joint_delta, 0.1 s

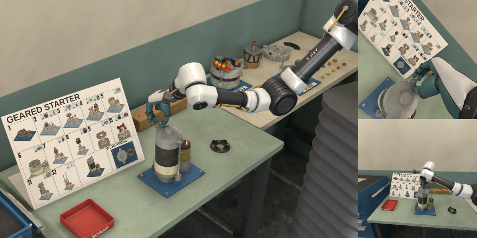R joints 32 10 77 -23 -89 56, 551 -399 205, 0 0 -100, 44 -90 0, 16, tips 15 32 124, 24 62 126, 6 63 125, -10 40 66, -21 39 60. Torso joints 449. Base. Camera 1197 760 1107, -44 -71 -56, -86 50 5

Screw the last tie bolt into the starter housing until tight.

R501502498504503495498t500502500i499498500m500499500l500500500 B500500500
